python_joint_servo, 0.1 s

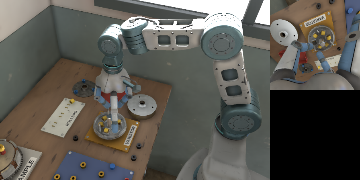R joints 78 -95 20 92 0 68 -20, 478 -45 118, 0 0 -100, 80 60 0, 21, tips 0 -20 158, 124 0 138, 0 20 158, -124 0 138. Torso joints 485. Camera 130 449 764, 34 -64 -69, -86 -52 5
arm.servo_j([1.367, -1.665, 0.341, 1.607, -0.001, 1.191, -0.351])
arm.gripper.move(0.021)
arm.move_thumb(0.000, -0.020, 0.158)
arm.move_index(0.124, 0.000, 0.138)
arm.move_middle(0.000, 0.020, 0.158)
arm.move_ring(-0.124, 0.000, 0.138)
torso.move(0.485)

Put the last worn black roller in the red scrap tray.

arm.servo_j([1.423, -1.713, 0.382, 1.588, 0.000, 1.169, -0.129])
arm.move_ring(-0.123, 0.000, 0.139)
